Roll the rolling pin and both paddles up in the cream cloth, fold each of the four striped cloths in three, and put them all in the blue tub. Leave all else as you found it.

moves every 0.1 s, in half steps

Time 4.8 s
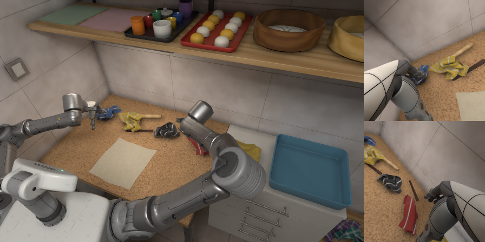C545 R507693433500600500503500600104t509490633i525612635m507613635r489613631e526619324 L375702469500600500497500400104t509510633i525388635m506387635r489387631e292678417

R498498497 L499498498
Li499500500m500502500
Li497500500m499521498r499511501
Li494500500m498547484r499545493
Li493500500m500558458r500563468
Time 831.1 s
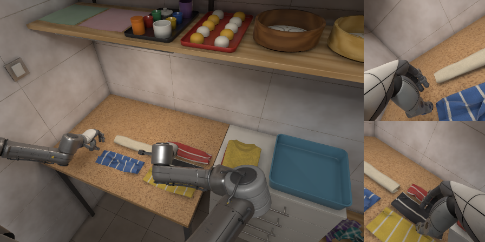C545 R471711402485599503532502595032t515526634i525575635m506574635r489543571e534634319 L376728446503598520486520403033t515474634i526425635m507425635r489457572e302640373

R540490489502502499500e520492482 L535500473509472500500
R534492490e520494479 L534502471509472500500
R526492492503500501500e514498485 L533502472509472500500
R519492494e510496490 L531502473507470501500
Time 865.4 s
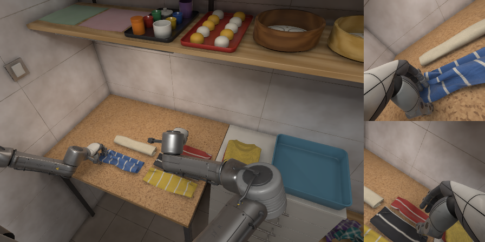C545 R483694410489598514532490594032t515526634i525575635m506574635r489543571e539624314 L375748438502599511482511402035t514475634i525425635m506424635r489457571e305651372

hold
L501498497
hold
L502492499
L502486503
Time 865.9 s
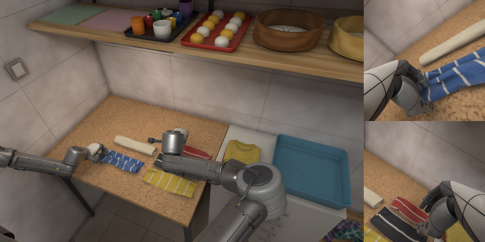C545 R483694410489598514532490594032t515526634i525575635m506574635r489543571e539624314 L375748438502599511482511402032t515472634i525425635m506424635r489457571e305651372

L501476506t500501500
L499468507t500502500
L498460508
L496456509
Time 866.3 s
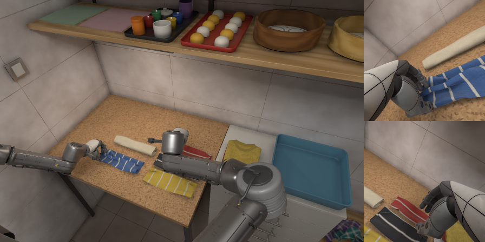C545 R483694410489598514532490594032t515526634i525575635m506574635r489543571e539624314 L375742440502599511482511402033t515474634i525425635m506424635r489457571e304647372

L492456509
L488458511500498500500
L485460513502498499500
L479462516502496499500
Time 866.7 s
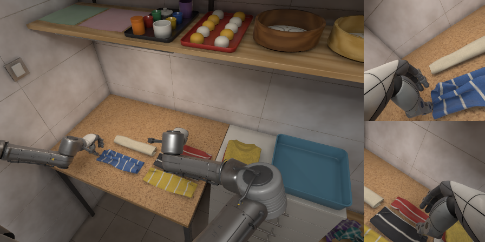C545 R483694410489598514532490594032t515526634i525575635m506574635r489543571e539624314 L373734443502599512483512402034t514474634i525425635m506424635r489457571e301642372

L479464516503496498500e495478498
L478468517504496500500e495476498
L480474514504496500500
L483480510503496501500
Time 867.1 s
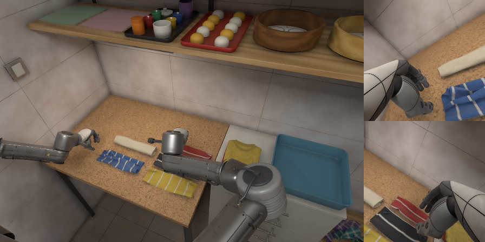C545 R483695410489598514532490594032t515526634i525575635m506574635r489543571e539624314 L368728447502599514486514402034t514474634i525425635m506424635r489457571e299637371

L490486506
hold
hold
hold
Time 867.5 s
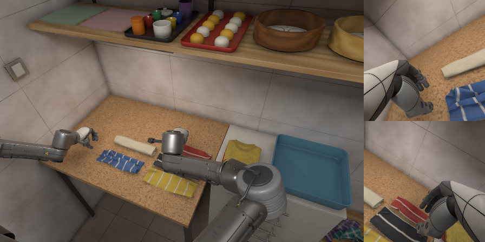C545 R483694410489598514532490594032t515526634i525575635m506574635r489543571e539624314 L366726448502599514487515402034t514474634i525425635m506424635r489457571e299636370

L507502492498496501500t500497500i500502500m500501500
L513510486496492500500t500499500i500501500
L520520482493486499500t501494499i500502500m500502500r500499499
L523528480491484500500t500498500m500500501r500499500
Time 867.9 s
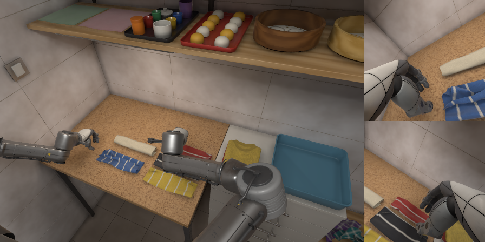C545 R483694410489598514532490594032t515526634i525575635m506574635r489543571e539624314 L368729446501599512492512401030t515472634i525426635m506425635r489457571e301638372

L523530480489484501500i500502500m500503500
L520532482491488500500t500495499i500503499r500500499
L514534488496492500500t500501500i500501500m500501500r500501500
L507538492498496501500t500501500m500501500
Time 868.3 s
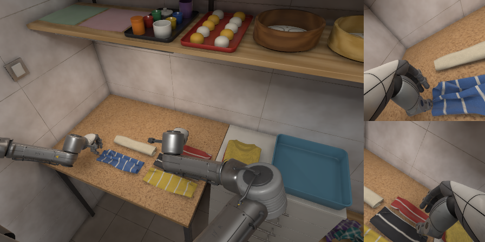C545 R483694410489598514532490594032t515526634i525575635m506574635r489543571e539624314 L372736443500600506501506400024t516468634i525429635m506428635r489456571e305643374

L504538495498498501500r500500501
L501538497e517526506
L501532497e514522504
L501520497e511516503
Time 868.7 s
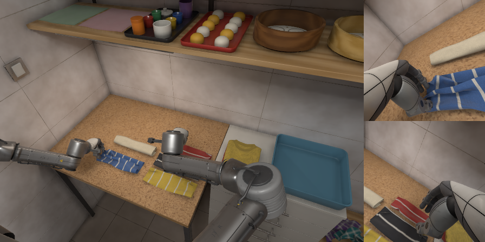C545 R483694410489598514532490594032t515526634i525575635m506574635r489543571e539624314 L373744442500600505502505400026t515470634i525428635m506428635r489457572e308648375

L501508497e509510504
L501502497
hold
hold
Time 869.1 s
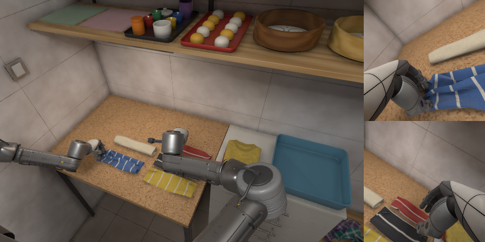C545 R483694410489598514532490594032t515526634i525575635m506574635r489543571e539624314 L373746442500600505502505400026t515470634i525428635m506428635r489457572e308649375

hold
L502498499t501497500i500503500m500503500
L501500502t501495500i500505500m500505500
L501502502
L499502503t501496500i500505500m500505500
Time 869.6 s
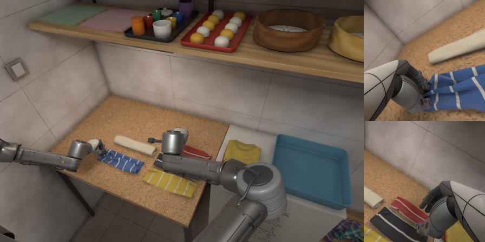C545 R483694410489598514532490594032t515526634i525575635m506574635r489543571e539624314 L373747443500600505502505400017t516466634i525433635m506433635r489457572e309649375

L500502504t501496500i500505500m500505500
L500500504i500505500m500505500
L501498502t501496500i500505500m500505500
L501496502t501496500i500505500m500505500
